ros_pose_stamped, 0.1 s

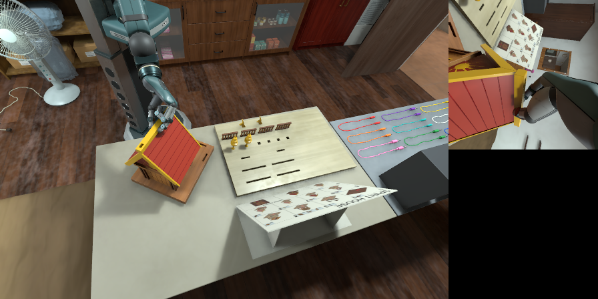R 568 -502 1105, 7 -80 -59, 100 6 3, 5, tips 15 33 124, 17 60 125, 7 45 62. Base. Camera 885 -773 1588, -18 52 -84, 89 44 8
pose: {position: {x: 0.5677, y: -0.5019, z: 1.1049}, orientation: {x: 0.614, y: 0.646, z: -0.301, w: 0.338}}
gripper: {position: 0.0049}
thumb: {thumb_x: 0.0153, thumb_y: 0.0327, thumb_z: 0.1243}
index: {index_x: 0.0166, index_y: 0.0600, index_z: 0.1249}
middle: {middle_x: 0.0066, middle_y: 0.0452, middle_z: 0.0625}
base: {forward: 0.0000, left: 0.0000, turn_left: 0.000}

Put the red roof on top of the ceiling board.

pose: {position: {x: 0.5677, y: -0.5019, z: 1.0977}, orientation: {x: 0.614, y: 0.647, z: -0.301, w: 0.339}}
gripper: {position: 0.0000}
thumb: {thumb_x: 0.0164, thumb_y: 0.0487, thumb_z: 0.1193}
index: {index_x: 0.0185, index_y: 0.0452, index_z: 0.1191}
middle: {middle_x: 0.0066, middle_y: 0.0452, middle_z: 0.0624}
base: {forward: -0.0001, left: 0.0000, turn_left: -0.001}
